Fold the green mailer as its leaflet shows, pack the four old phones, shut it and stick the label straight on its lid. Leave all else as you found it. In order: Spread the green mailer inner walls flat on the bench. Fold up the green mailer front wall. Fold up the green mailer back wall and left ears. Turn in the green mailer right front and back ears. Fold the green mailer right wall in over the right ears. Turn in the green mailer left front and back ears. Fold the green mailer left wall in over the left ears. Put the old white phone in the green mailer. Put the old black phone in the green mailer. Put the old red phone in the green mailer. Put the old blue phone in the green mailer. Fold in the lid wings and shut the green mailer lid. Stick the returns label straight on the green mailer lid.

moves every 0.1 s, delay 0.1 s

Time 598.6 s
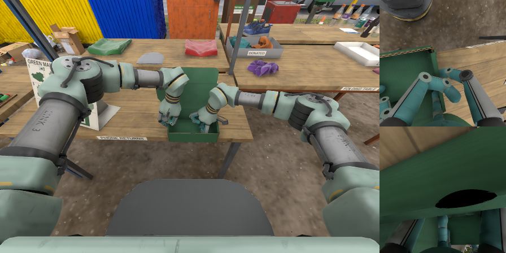C550 R513639366470595512424484436010t500501646i516510608m483509608e586568318 L473626357474596490410472466051t500497639i483510596m445446647e433546326 E500550

L503499498491515499500m501505501
L504501496488514499500m503503502
L505503494486510499500m503501501
L506503493489504500500m498501500
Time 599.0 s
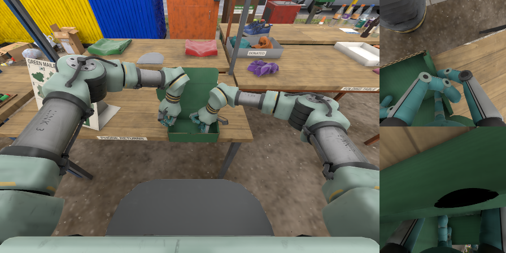C550 R513639366470595512424484436010t500501646i516510608m483509608e586568318 L472626357472595486406470486051t500494637i483510596m443452648e436546326 E500550

L506503493492498502500
L506502494498491503500
L506502495501487504500
L506501495504484504500m499502501
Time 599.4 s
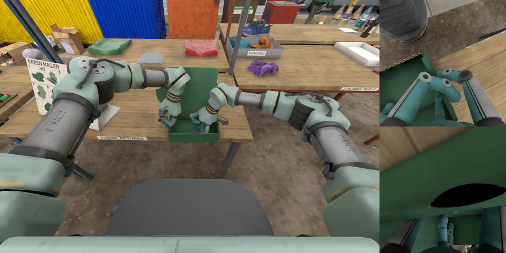C550 R514639366470595511424484437010t500501646i516510608m483509608e586568318 L472627356470592476406467489053t500493635i483510596m442451648e440547327 E500550

L506501496505483504500m498505501
L506502496507483504500m496508501
L506501497508483504500t500491493m493509501
L506501497510484503500m491508501
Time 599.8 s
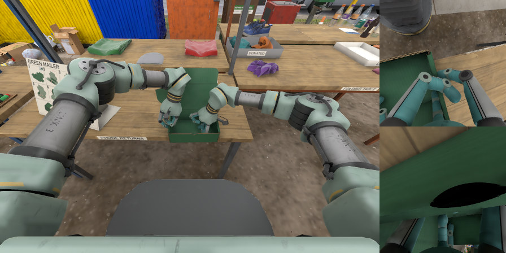C550 R514639366470595511424484436010t500501646i516510608m483509608e586568318 L472627355470593477412464469052t500494635i483510596m447446647e439548327 E500550

L505500497512486503500
L503500498510489502500
hold
hold
